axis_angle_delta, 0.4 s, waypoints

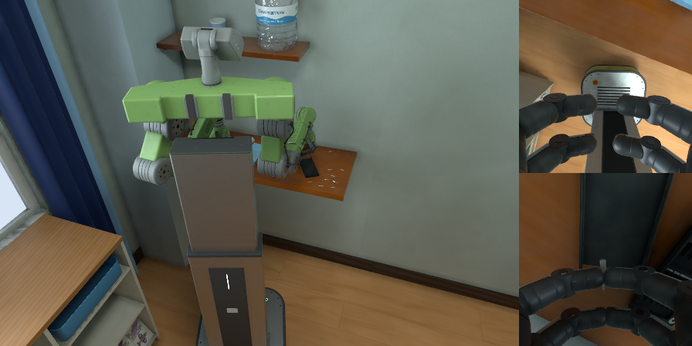R 536 -346 965, 21 -3 -98, -31 94 -10, 0, tips 18 -8 130, 18 6 130, -18 6 130, -18 -6 130. L 384 65 1083, 0 0 -100, 0 -100 0, 14, tips 18 15 131, 18 -14 130, -18 -14 130, -18 14 130. Base. Camera -1094 -211 2093, 79 5 -61, 3 -100 -4

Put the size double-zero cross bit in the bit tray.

right position: 1.4 8.7 -1.0; rotation: 0.24 -0.32 -0.92 24.0; thumb: 0.0 0.4 -0.2; index: 0.0 -0.7 -0.4; middle: 0.0 -0.6 -0.3; ring: 0.0 0.6 -0.3
left position: 0.0 0.0 0.0; rotation: -0.68 -0.73 0.02 0.1; gripper: 1.4; thumb: 0.0 0.0 -0.1; index: 0.0 0.0 0.0; middle: 0.0 0.0 0.0; ring: 0.0 0.0 0.0
base: 0.0 0.0 0.0
